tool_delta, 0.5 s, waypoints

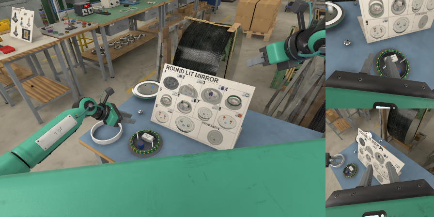R 278 264 538, -29 62 73, 93 0 37, 36. L -156 569 628, 69 61 38, 49 0 -87, 32. Base. Camera 686, -1 63 77, 100 2 0

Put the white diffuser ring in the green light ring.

R500499499500500500500 L423492440525503481500 B500500500
